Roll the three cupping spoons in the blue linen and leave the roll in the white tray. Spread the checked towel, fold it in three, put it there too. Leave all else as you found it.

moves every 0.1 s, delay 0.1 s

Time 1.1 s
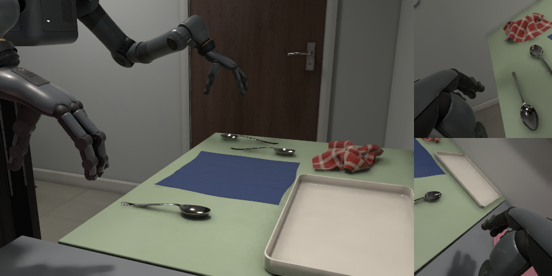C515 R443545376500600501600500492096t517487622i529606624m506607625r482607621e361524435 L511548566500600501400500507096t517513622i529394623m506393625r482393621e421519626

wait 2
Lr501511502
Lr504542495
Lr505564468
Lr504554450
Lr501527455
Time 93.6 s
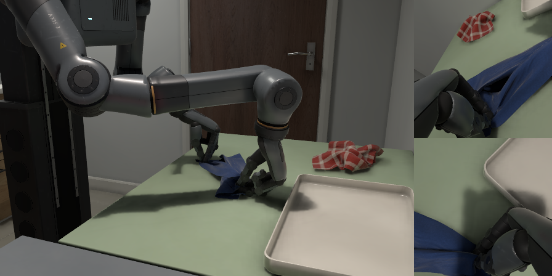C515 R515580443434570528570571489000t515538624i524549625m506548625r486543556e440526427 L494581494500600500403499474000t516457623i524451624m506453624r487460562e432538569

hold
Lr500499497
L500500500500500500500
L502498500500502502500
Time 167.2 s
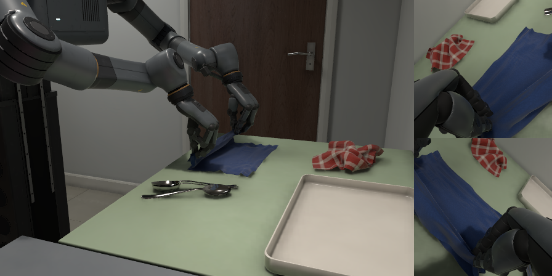C515 R490573484484598508596517478000t516539624i524552625m506550625r486543556e421508412 L519571531483598506422483560000t515462624i524451625m506451625r486457556e456505615

R497505498500500503500 L499506503502500503500
R494509499501500506500 L497511504503500505500
R490511501502500506500 L493514506503500505500
R486511503502500505500 L488514508503499504500
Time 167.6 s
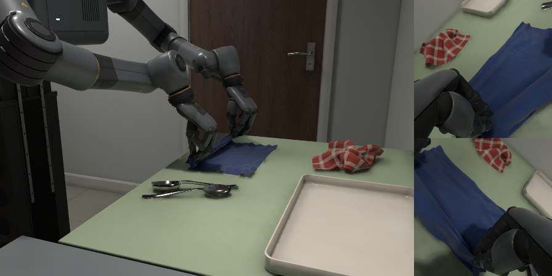C515 R488576485478597510595524478000t516539624i524552625m506550625r486543556e421509413 L516575532477597509423476559000t515462624i524451625m506451625r486457556e457506614

R481509504500500502500e495503498 L484510510
R479506505 L482506511500499499500
R481505505499500499500 L483505510
R484505504499500499500 L486504509500500498500
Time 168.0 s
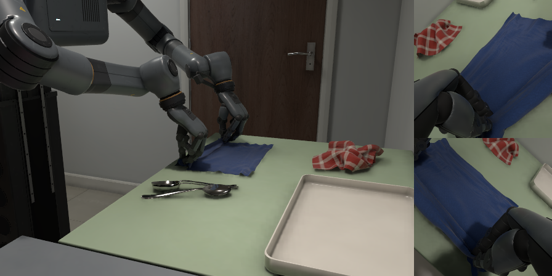C515 R481578488476597511594525479000t516539624i524552626m506550625r486543556e419510412 L509578535476597509422475558000t515462624i524451625m506451625r486457556e453506617

R491503501 L493502506
R496502499499500500500 L499501504
hold
hold
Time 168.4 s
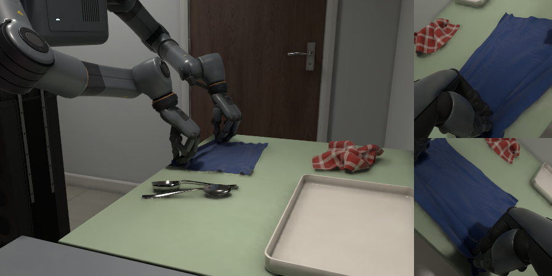C515 R478579489478597510595524478000t516539624i524552626m506550625r486543556e417512412 L506579536477597509422476558000t515462624i524451625m506451625r486457556e449506619

hold
hold
R500500500500500500500 L500500500500500500500
hold
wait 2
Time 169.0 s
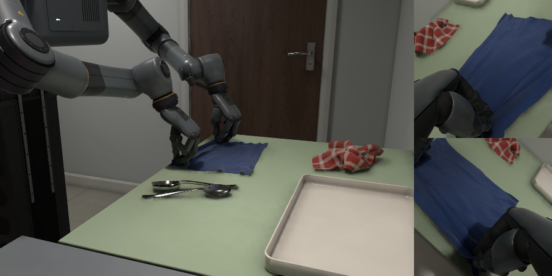C515 R478579489477597510595524479000t516539624i524552625m506550625r486543556e418512413 L506579536477597509422476558000t515462624i524451625m506451625r486457556e449506619

hold
R500500500 L500500500500500500500
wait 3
Rt506539479i498478489m500483489 Lt507462480i498519491m500518489
Rt503524488i499491496m500494494r500499503 Lt505476489i499508496m500507494r500501503
Rt501500497i501506499m500510499r500498508 Lt503499497i501489501m500489499r500500506
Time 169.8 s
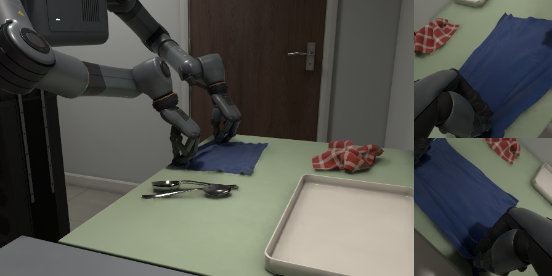C515 R478579489478597510595524478000t516540624i524553626m506550625r486543557e418512413 L505580536477597509422476558000t515462624i524450625m506451625r486458557e449506619

Rt500486499i501515500m500517500r500499507 Lt502513500i502481500m500483500r500502509
Rt500482500i502517500m500519501r500499506 Lt501516500i502481499m500480500r500502507
Ri501514499r500499504 Lt500516501r500501505
Rt500493500i500505499m500505500r500499503 Lt500507500i500495500m500494500r500500502
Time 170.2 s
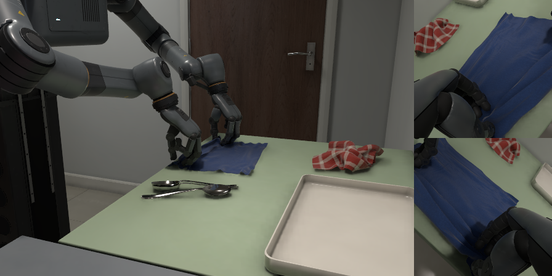C515 R478579489477597510595524478024t517527623i525567625m506567624r487541564e418512413 L506580536477597509422476558023t517472623i525433624m506433624r487460565e449506619

Rt500499500 Lt500501500r500500501
Ri500499500m500499500 Lm500501500
Li500501500
R499497500 L500498500
R498490499 L501492502501500499500
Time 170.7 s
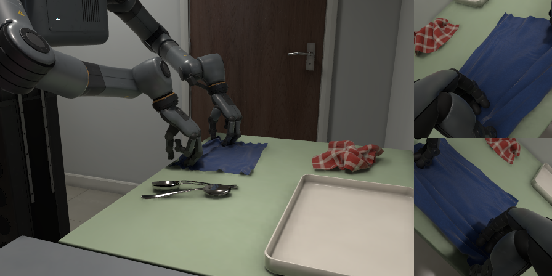C515 R478579489477597510595524478029t517524623i526569624m506569624r487540566e418512413 L506579536477597509422476558028t517476623i526431625m506431624r487460567e449506619

R501483497499500500500 L502484503
R510476495499499499500 L504476500
R521474493 L510473496500499499500
R533482490499499498500 L522479489499499498500
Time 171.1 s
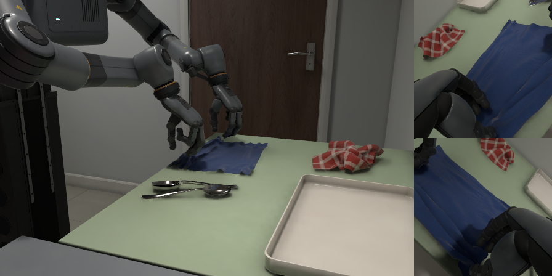C515 R482569487478597509595523479029t517524623i526569624m506569624r487540566e420508411 L508570536479597509421477558028t517475623i526431625m506431624r487460567e451502620

R541489487499499497500e516487502 L530487484499499497500
R542492487499499497500e516487502 L532491483499499497500
R538492488499498497500e514490504 L528492485499500497500
R528494492e510493504 L520494489499500498500
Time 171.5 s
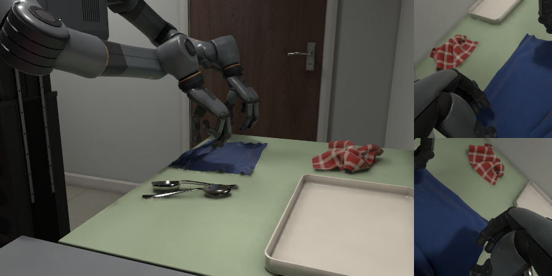C515 R500565481482598507596519481029t517524623i526569624m506569624r487540566e426503412 L521565529482598508420481557028t517475623i526431625m506431624r487460567e459505614

R517496495 L511496493
R508498497500500499500 L505498497
hold
R499500500500500499500
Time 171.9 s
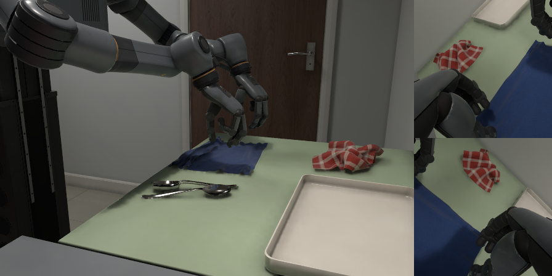C515 R505564480483598507597518481029t517524623i526569624m506569624r487540566e428502413 L525564527483598507420482557028t517475623i526431625m506431624r487460567e461506611

hold
hold
R507507500499499497500 L502506501499499496500
R515514500498499493500 L505514501497498493500
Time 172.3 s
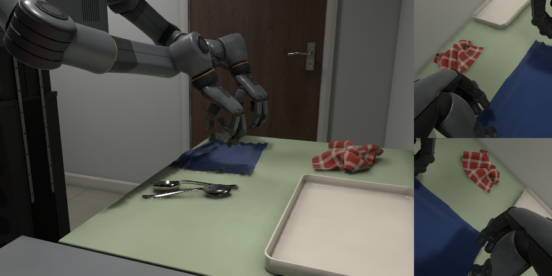C515 R506565480485599506597516482029t517524623i526569624m506569624r487540566e428503413 L525565527486599506419485557028t517475623i526431625m506431624r487460567e460506612

R521522500497498490500 L507523502496498491500
R523527499496498489500 L509527502496498489500
R517526500497499492500 L506526501497498491500
R508522500499499496500 L502522500498499495500
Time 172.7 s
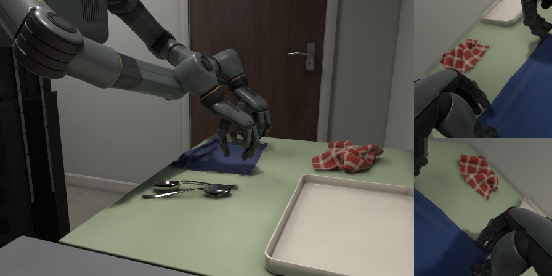C515 R515576479498600501599502483029t517524623i526569624m506569624r487540566e429508419 L529576527499600501416499555028t517475623i526431625m506431624r487460567e454513610

R503516499e500504504 L500516500
R500511499500500499500 L500511500
R500505500
hold
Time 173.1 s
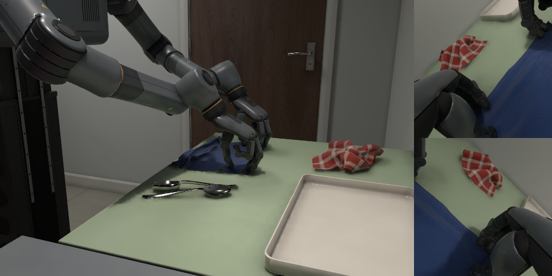C515 R516581479500600500599500484029t517524623i526569624m506569624r487540566e429509420 L529581527500600500416500555028t517475623i526431625m506431624r487460567e452515609

hold
Rt501505499i500498499m500497499r500500499
R500501500t501510498i500496499m500495498r500500497 L500501500
R500502500t501511498i500495499m500495498 L500502500
R500503500r500500497 L500503500
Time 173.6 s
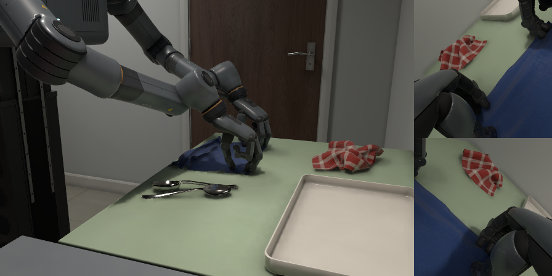C515 R516581479500600500599500484018t518532622i525566623m506565623r487540564e429509421 L529581527501600500416501555028t517476623i526431625m506431624r487460567e452516609

Rt500502500i500498500m500499500r500500497
Rt500498501i500500501m500500501 Lt500498500i500501500m500501500
Rt499496501r500500497 Lt501494499i500503499m500503499r500500498
Rm500500501r500501498 Lt501490498i500505499m500504499r500500497
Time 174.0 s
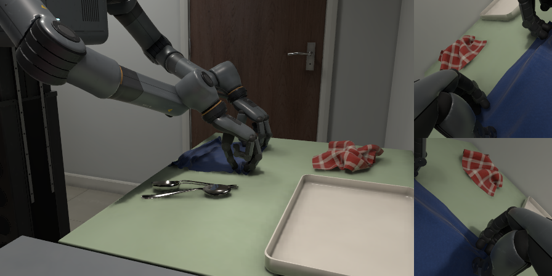C515 R516581479500600501599500484014t518534622i525564624m506564623r487540561e429510421 L529581527500600500416501555028t517476623i526431625m506431624r487460567e452516609

Lm500504499
Rt500497501r500501501 Lt500495499i500502500m500502500r500500497
Rr500500502 Lt500501500r500500497
Rt500497501i500502501r500500503 Lt500504502i500499501m500499501
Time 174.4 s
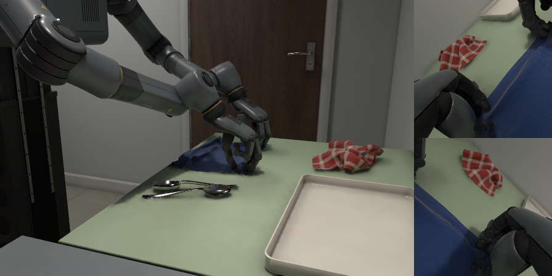C515 R516581479500600501599500484016t517532622i525564624m506564624r487541561e429510421 L529581527501600500416501555015t517467622i525435624m506435623r487460562e452516609

R502503497r500499503 L503502498r500499498
R506503495 L509502495
R510503492499501500500m500500501r500500502 L514503492501501500500t500501500r500500501
R512503490499502500500 L516503491500502500500i500501500m500501500r500500502
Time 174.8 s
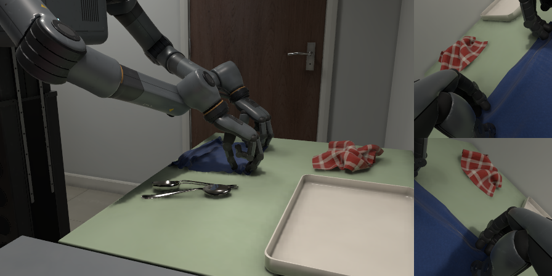C515 R517581478500600500599500484019t517529623i525565624m506564624r487540564e429509421 L531581526501600500416501555020t517471623i525434625m506434624r487459561e454516608

R513503490500502501500r500500501 L516503490r500500503
R513503490 L516503490500501501500r500500502
R512502491500501500500 L516502491r500500502
R511502490499502500500i500501500r500500501 L516502491500501500500
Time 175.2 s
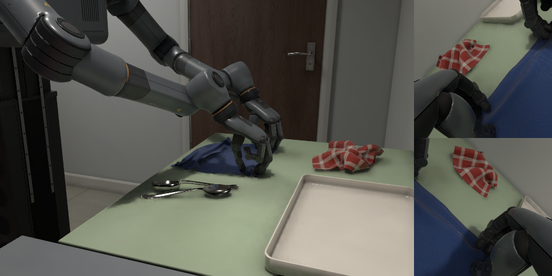C515 R522581474500600500598500482019t517529623i525565624m506564624r487541565e431508422 L538581522500600500418500557019t517471623i525436624m506435624r487459563e459516603

R512502490 L515502490500502500500
R512502491500501500500 L515502490
R512502491500501500500 L516502490500501500500r500501501
R512502490500502500500 L516502490
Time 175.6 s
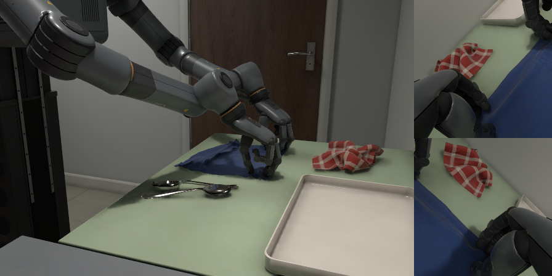C515 R528581470500600500598500480020t517529623i525565624m506564625r487541566e433508423 L545581517500600500419500559019t517471623i525436624m506435624r487459565e466517596

R512502490 L516502491500501500500
R512502491 L515502491500502500500t500501500
R511502492499501500500 L515502491
R510502492 L514502492501501500500
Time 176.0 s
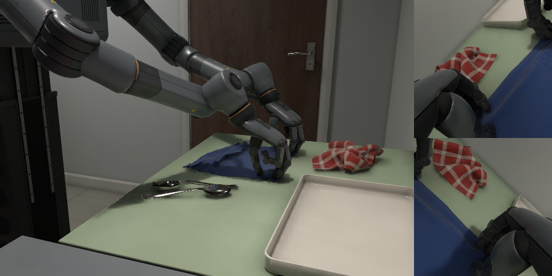C515 R532581467500600500598500478020t517529623i525565624m506564625r487541566e434507425 L551581513500600500420500560019t517472623i525436624m506435624r487460565e469516592

R507502494500501500500 L509502494
hold
hold
R501491499 L501490500
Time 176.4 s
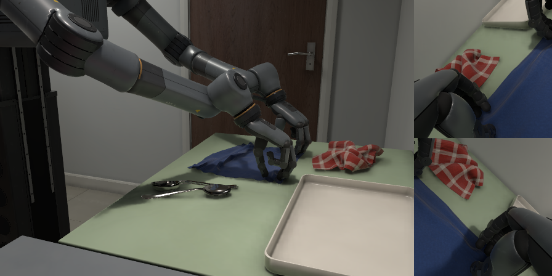C515 R534581465500600500597500477020t517529623i525565624m506564625r487541566e435507426 L554581511500600500420500561019t517472623i525437624m506435624r487460565e472516588

R499478499500500501500 L499478502
R488467500501498503500t500497500i500503500m500504500r500500501 L491467509500502502500t500503501i500495501m500496501r500500501
R473463502503495505500t500496500i500504500m500505500e490482470 L479463518501504506500i500495500
R471469502503494505500 L478469519502504506500m500496500
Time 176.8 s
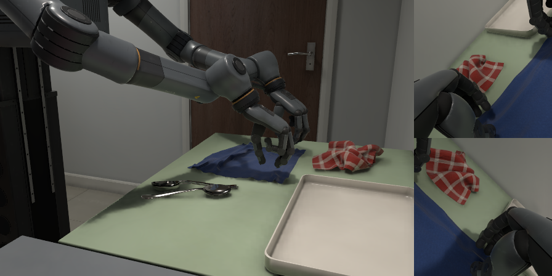C515 R529569466496600502598504481024t517527623i525567624m506567625r487541566e433502417 L550569515496600501422496563025t517474623i525432625m506433625r487460566e472510596

R483486501 L487485511r500500501
R496498500
hold
R502501500500500501500 L502501499500500501500
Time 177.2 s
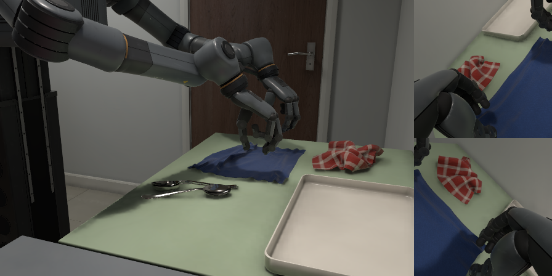C515 R524565466494600503598507484028t517525623i526569624m506569625r487541566e431500414 L546565518494600503423493564028t517475624i526431624m506431624r487460567e471508600

hold
hold
R499499500
hold
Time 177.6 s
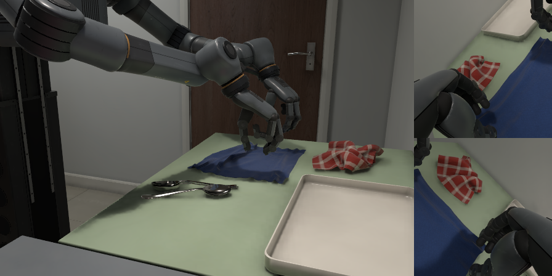C515 R524565466493600503598508484028t517525623i526569624m506569625r487541566e432499414 L546565518493600503424493564028t517475624i526431624m506431624r487460567e472508599

hold
R496497501500499501500 L497497503500501501500
R489492501501498502500 L492492507501501502500
R481485502503497503500 L485486513502502504500
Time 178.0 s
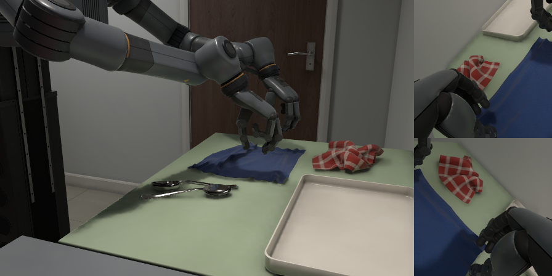C515 R522564466491600503598509485028t517525623i526569624m506569625r487541566e431499413 L545564519491600503424491565028t517475624i526431624m506431624r487460567e471507601

R472480503504495505500 L478480519502504506500
R467478503503493507500 L475477523502505507500
R466477503503493507500 L475477523503504508500
R472481502503495506500 L479481519502503507500
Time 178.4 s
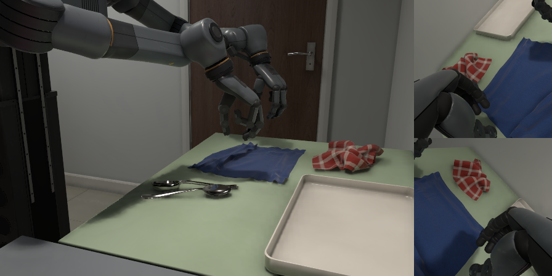C515 R509554468483598508598518495028t517525623i526569624m506569625r487541566e425494405 L535554529482598508429482568028t517475624i526431624m506431624r487460567e468498611

R480487501503496505500e493489489 L485487514501503505500
R488493501 L492493508501502503500
R496497500500499502500 L497497503
hold
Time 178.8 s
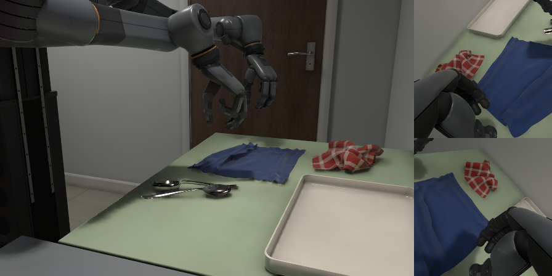C515 R503550469478597509598522499028t517525623i526569624m506569625r487541566e422491402 L530550533478597509432478570028t517475624i526431624m506431624r487460567e467494615

hold
R501501501
R507505506500500499500 L497505500
R515510512499500497500 L493511501500498499500
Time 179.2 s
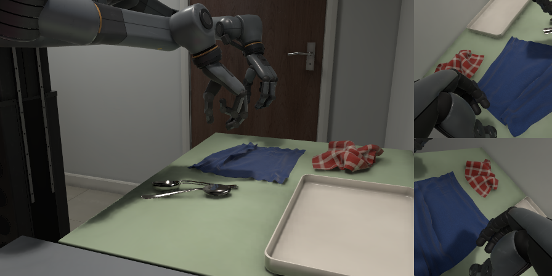C515 R504551470478597509598522499028t517525623i526569624m506569625r487541566e424492403 L530551533478597509432478570028t517475624i526431624m506431624r487460567e467495615

R525517520498500495500 L489520502500497499500
R533522526497500493500 L485527502500496499500
R536524529497500492500 L482531502501496499500
R537524530497500492500 L482532502501496498500
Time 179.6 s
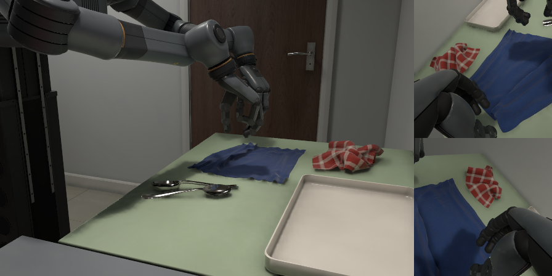C515 R516559478485599506599515498028t517525623i526569624m506569625r487541566e431497411 L525560534479597509428479566028t517475624i526431624m506431624r487460567e463497616

R536524529497500492500e523510541 L484529502500496498500
R535524528497500492500e520508542 L488526502
R531525524498500493500 L493521501500499499500
R524524519499500494500 L497516500500499499500
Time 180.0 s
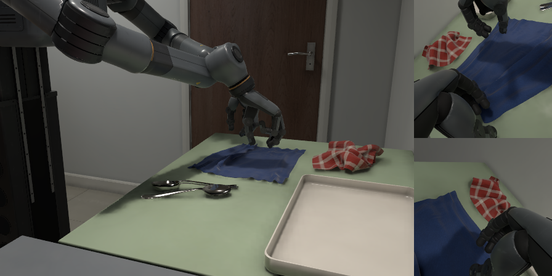C515 R533571491496600501600504498028t517525623i526569624m506569625r487541566e442502433 L519574535481598508425480563028t517475624i526431624m506431624r487460567e456504617

R514521511 L499513500
R505518504 L499511499
R501515500500501498500 L500509499
R500513499 L500507499
